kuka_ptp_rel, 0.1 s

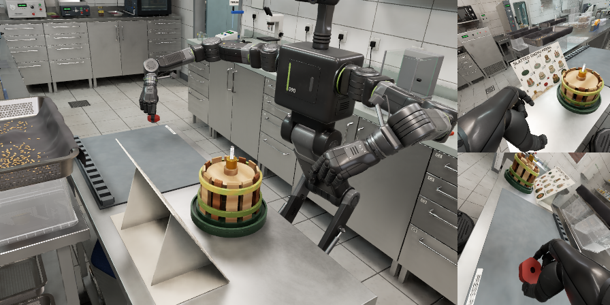R joints 78 80 -93 66 132 -66 -82, 414 -538 101, 0 0 -100, 57 82 0, 30, tips 15 15 124, 15 77 125, 7 44 67, -10 40 59, -21 40 54. L joints 87 71 -70 63 120 -83 -23, 480 460 293, -18 -39 -91, -91 42 0, 43, tips 15 -7 124, 15 -87 125, 6 -44 74, -10 -40 66, -22 -39 60. Torso joints 369. Base. Camera 1166 912 741, -57 -69 -45, -78 62 5

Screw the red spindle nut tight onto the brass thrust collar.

R: PTP_REL {A1 3.41, A2 -0.29, A3 -2.39, A4 4.48, A5 -1.71, A6 1.11, A7 3.58}
R: GRIP(14.8)
L: PTP_REL {A1 -0.10, A2 0.03, A3 -0.02, A4 0.06, A5 0.03, A6 0.09, A7 -0.04}
L: GRIP(42.8)
